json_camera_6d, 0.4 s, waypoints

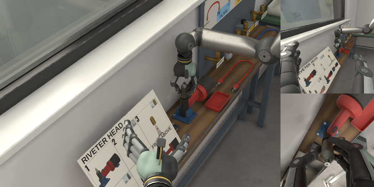R 189 -17 1560, 7 77 63, 100 -9 0, 26, tips 0 -22 146, 23 13 145, 0 22 147, -23 12 146. L 39 104 897, 1 -57 82, 99 12 7, 126, tips 0 76 145, 23 -74 147, 0 -74 147, -23 -74 147. Base. Camera 1127, -8 -78 -62
{"right": {"position": [0.189, -0.017, 1.560], "rotation": [-0.056, -0.626, 0.778, 0.996, -0.088, 0.001], "gripper": 0.026, "thumb": [0.000, -0.022, 0.146], "index": [0.023, 0.013, 0.145], "middle": [0.000, 0.022, 0.147], "ring": [-0.023, 0.012, 0.146]}, "left": {"position": [0.039, 0.104, 0.897], "rotation": [0.138, -0.812, -0.567, 0.990, 0.121, 0.067], "gripper": 0.126, "thumb": [0.000, 0.076, 0.145], "index": [0.023, -0.074, 0.147], "middle": [0.000, -0.074, 0.147], "ring": [-0.023, -0.074, 0.147]}, "base": [0.000, 0.000, 0.000]}

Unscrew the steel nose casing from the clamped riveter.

{"right": {"position": [0.190, -0.017, 1.560], "rotation": [0.690, -0.493, 0.530, 0.720, 0.393, -0.572], "gripper": 0.032, "thumb": [0.000, -0.026, 0.146], "index": [0.023, 0.019, 0.146], "middle": [0.000, 0.027, 0.147], "ring": [-0.023, 0.017, 0.146]}, "left": {"position": [0.040, 0.104, 0.896], "rotation": [0.139, -0.812, -0.567, 0.990, 0.122, 0.068], "gripper": 0.126, "thumb": [0.000, 0.076, 0.145], "index": [0.023, -0.074, 0.147], "middle": [0.000, -0.074, 0.147], "ring": [-0.023, -0.074, 0.147]}, "base": [0.000, 0.000, 0.001]}
